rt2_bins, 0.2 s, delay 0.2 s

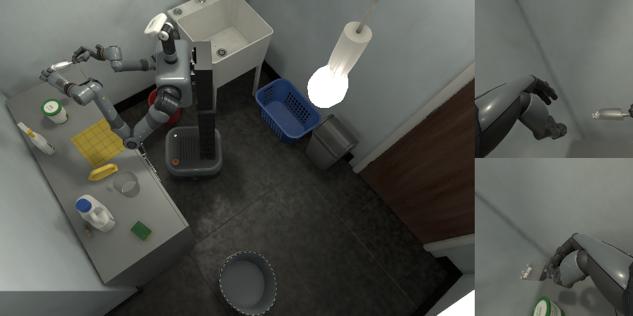R 580 -115 321, 82 53 -22, 53 -85 -7, 0, tips 17 37 123, 23 46 120, 6 57 124, -14 42 56. L 589 104 449, 52 -52 -68, -65 27 -71, 53, tips 17 -12 124, 27 -82 125, 6 -81 125, -16 -82 121. Base. Camera -109 1092 1711, -10 -39 -92, -99 8 7

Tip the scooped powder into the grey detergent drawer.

0 128 128 128 128 128 128 255 128 128 128 128 128 128 128 128 128 128 128 128 128 128 128 128 128 128 112 128 128 128 128 128 128 128 128 128 128 128 128 128 128 128
